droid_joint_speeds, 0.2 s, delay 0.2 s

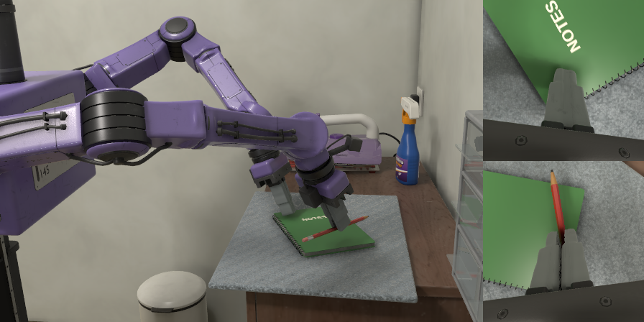R joints 103 5 62 57 100 57 -13, 674 31 77, 33 31 -89, 68 -73 0, 6. L joints 124 36 39 106 81 46 33, 564 174 42, 36 -12 -92, -31 -95 0, 0. Torso joints 730. Camera 643 -947 499, -15 94 -29, 99 15 -4

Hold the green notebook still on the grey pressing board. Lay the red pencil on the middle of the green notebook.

[-0.18, -0.28, 0.18, -0.37, 0.11, 0.22, -0.84, 1.00, 0.00, 0.00, 0.00, 0.00, 0.00, 0.00, 0.00, 1.00, 0.000]
